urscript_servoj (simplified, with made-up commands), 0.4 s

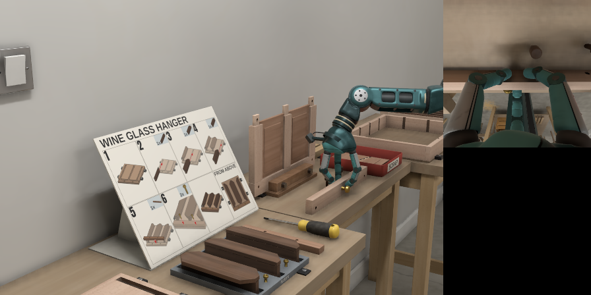R joints -89 10 81 25 -61 140, 46 405 32, -2 -5 -100, 54 -84 3, 29, tips 0 -20 153, 19 11 152, -22 13 153. Torso joints 811. Base. Camera -1587 497 574, 95 14 -26, 15 -99 -1
servoj([-1.5479, 0.1765, 1.4111, 0.4413, -1.0677, 2.4484])
rq_move(206)
set_thumb([0.000, -0.020, 0.153])
set_index([0.019, 0.011, 0.152])
set_middle([-0.022, 0.013, 0.153])
set_torso([0.811])
set_base([0.000, 0.000, 0.0000])

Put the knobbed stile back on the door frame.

rq_move(222)
set_thumb([0.000, -0.012, 0.152])
set_index([0.013, 0.008, 0.152])
set_base([0.000, 0.000, -0.0001])
